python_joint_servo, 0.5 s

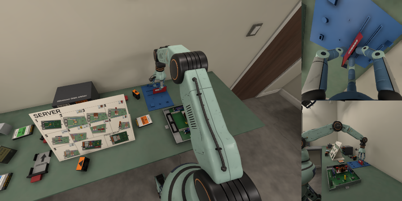R joints 4 53 60 0 67 -3, 618 -42 72, -10 0 -99, 99 0 -10, 26, tips 0 -22 146, 17 10 146, -17 10 146. Torso joints 300. Base. Camera 43 190 695, 59 -17 -79, -27 -96 0
arm.servo_j([0.064, 0.927, 1.045, 0.001, 1.165, -0.061])
arm.gripper.move(0.026)
arm.move_thumb(0.000, -0.022, 0.146)
arm.move_index(0.017, 0.010, 0.146)
arm.move_middle(-0.017, 0.010, 0.146)
torso.move(0.300)
base.move(0.000, 0.000, 0.000)

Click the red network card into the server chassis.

arm.servo_j([0.062, 0.941, 1.022, 0.001, 1.174, -0.059])
arm.gripper.move(0.035)
arm.move_thumb(0.000, -0.026, 0.146)
arm.move_index(0.022, 0.013, 0.146)
arm.move_middle(-0.023, 0.013, 0.147)
